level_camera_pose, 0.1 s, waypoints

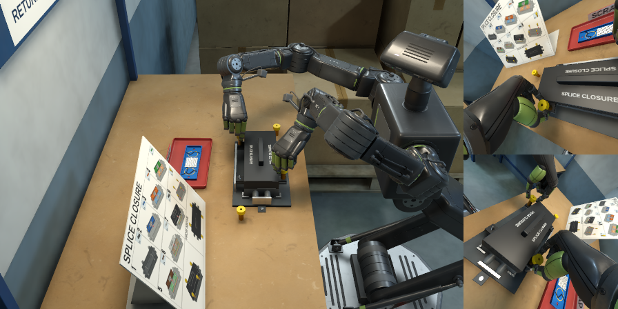R 5 903 1222, 0 100 2, 13 2 -99, 10, tips 14 29 125, 15 65 126, 7 43 74, -10 40 65, -21 39 59. L 132 903 1049, 1 100 0, 79 -1 61, 11, tips 16 -28 124, 15 -65 125, 6 -43 74, -10 -40 65, -21 -39 59. Base. Camera 996, -2 63 78, 100 2 0
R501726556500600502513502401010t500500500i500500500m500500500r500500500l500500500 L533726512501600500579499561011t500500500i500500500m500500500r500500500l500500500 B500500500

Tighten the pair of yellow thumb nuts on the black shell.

R501726555500600501468501405000t503515496i502488496m500500498r500500498l501500497 L533726512500600500598500520000t500487497i502513496m500500497r500500497l501500497
